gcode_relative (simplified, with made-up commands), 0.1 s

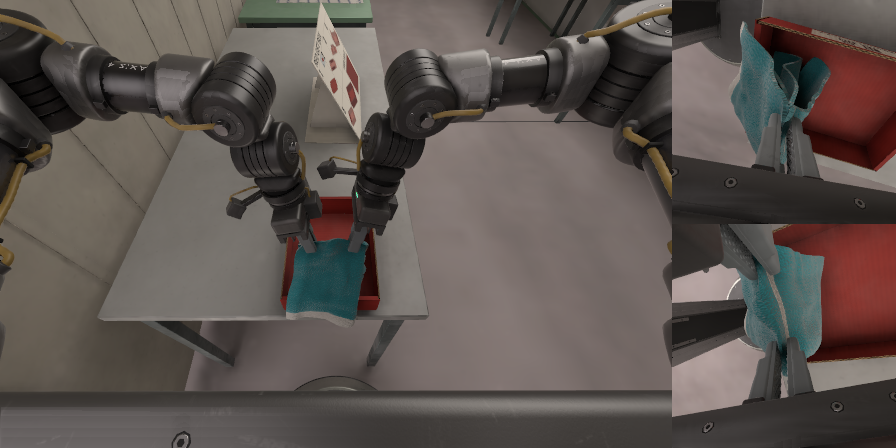R 409 -35 969, -26 23 -94, 96 0 -27, 8. L 407 49 972, -13 -23 -96, 99 0 -14, 8. Base. Head 0 55. Camera 122 0 1441, 57 0 -82, 0 -100 0

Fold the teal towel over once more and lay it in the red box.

T1 G91 G1 X7.1 Y-1.4 Z-2.6 A0.1 B0.5 C0.0 S5.9
T2 G91 G1 X7.2 Y-0.9 Z-2.6 A-0.1 B0.4 C0.0 S4.3
